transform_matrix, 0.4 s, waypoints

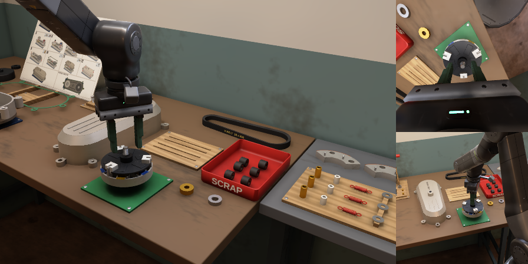R 488 -188 109, 0 0 -100, -48 88 0, 44. Camera -243 -365 497, 90 3 -43, 4 -100 2
matrix: -0.879 -0.477 -0.004 0.488 -0.477 0.879 0.002 -0.188 0.002 0.003 -1.000 0.109; gripper: 0.044

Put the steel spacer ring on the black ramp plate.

matrix: -0.878 -0.478 -0.003 0.469 -0.478 0.878 0.002 -0.266 0.002 0.003 -1.000 0.131
